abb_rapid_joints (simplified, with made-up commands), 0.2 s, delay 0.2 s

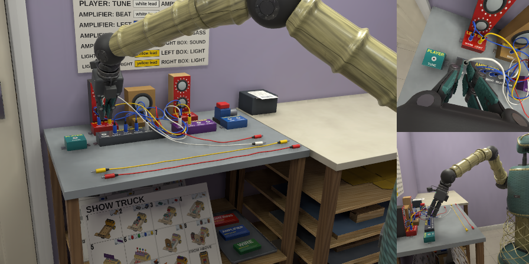R joints 127 -15 -8 61 -4 -45 44, 1044 -137 119, 41 -25 -88, -53 -85 0, 11. Torso joints 525. Base. Camera 131 739 503, 51 -79 -34, -83 -55 3
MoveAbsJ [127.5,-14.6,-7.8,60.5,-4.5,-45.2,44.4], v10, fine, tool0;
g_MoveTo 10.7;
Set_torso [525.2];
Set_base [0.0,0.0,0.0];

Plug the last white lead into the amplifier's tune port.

MoveAbsJ [127.0,-14.6,-7.9,60.2,-4.6,-45.0,44.3], v10, fine, tool0;
g_MoveTo 0.0;
Set_base [-0.1,0.0,0.0];
